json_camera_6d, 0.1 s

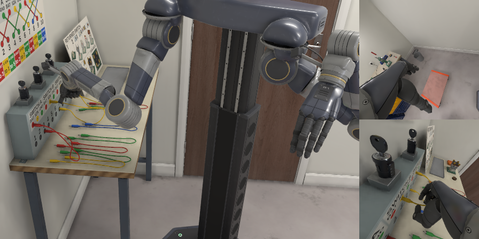R -482 -77 1572, -43 77 48, 7 -50 87, 6, tips 18 32 106, 18 62 108, 7 44 74, -10 40 66, -21 39 60. L 297 45 910, -5 86 50, 58 -39 72, 96, tips 15 12 123, 21 -106 124, 4 -106 125, -13 -107 122, -28 -104 102. Base. Camera 885, 5 -86 -50
{"right": {"position": [-0.482, -0.077, 1.572], "rotation": [-0.902, -0.402, -0.159, 0.069, -0.497, 0.865], "gripper": 0.006, "thumb": [0.018, 0.032, 0.106], "index": [0.018, 0.062, 0.108], "middle": [0.007, 0.044, 0.074], "ring": [-0.010, 0.040, 0.066], "little": [-0.021, 0.039, 0.060]}, "left": {"position": [0.297, 0.045, 0.910], "rotation": [-0.813, -0.325, 0.483, 0.580, -0.386, 0.717], "gripper": 0.096, "thumb": [0.015, 0.012, 0.123], "index": [0.021, -0.106, 0.124], "middle": [0.004, -0.106, 0.125], "ring": [-0.013, -0.107, 0.122], "little": [-0.028, -0.104, 0.102]}, "base": [0.000, 0.000, 0.000]}

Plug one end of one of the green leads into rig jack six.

{"right": {"position": [-0.474, -0.083, 1.575], "rotation": [-0.901, -0.403, -0.159, 0.069, -0.497, 0.865], "gripper": 0.002, "thumb": [0.018, 0.036, 0.106], "index": [0.018, 0.058, 0.108], "middle": [0.007, 0.044, 0.074], "ring": [-0.010, 0.040, 0.066], "little": [-0.021, 0.039, 0.059]}, "left": {"position": [0.297, 0.045, 0.910], "rotation": [-0.813, -0.325, 0.483, 0.580, -0.385, 0.718], "gripper": 0.096, "thumb": [0.015, 0.012, 0.123], "index": [0.021, -0.106, 0.124], "middle": [0.004, -0.106, 0.125], "ring": [-0.013, -0.107, 0.122], "little": [-0.028, -0.104, 0.102]}, "base": [0.000, 0.000, 0.000]}
